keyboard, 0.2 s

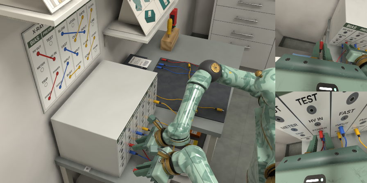R -2 944 786, -72 64 29, 38 0 93, 26. L 6 827 580, -71 65 28, 37 1 93, 12. Base. Camera 1891, 0 65 76, 100 0 0

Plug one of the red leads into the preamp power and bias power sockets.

R> d21 r17 s2 L> d3 f18 w15 x12
